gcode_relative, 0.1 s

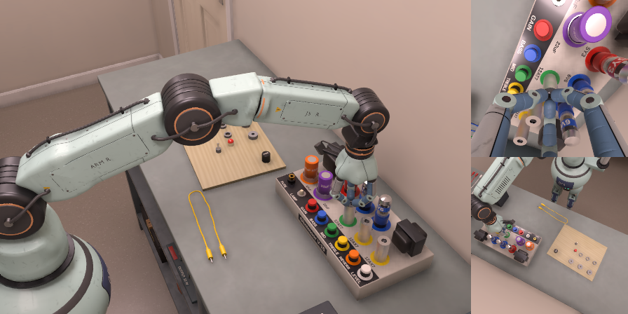R 651 -183 125, 0 1 -100, 100 -7 0, 6, tips 0 -11 144, 9 6 144, -9 6 144. Base. Camera 84 -777 951, 32 68 -66, 89 -46 -4

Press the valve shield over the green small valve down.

G91 G1 X-0.3 Y0.1 Z5.4 A0.0 B0.0 C0.0 S42.6
M100 (thumb) 0.0 -5.0 0.1
M100 (index) 4.5 2.5 0.0
M100 (middle) -4.5 2.0 0.0
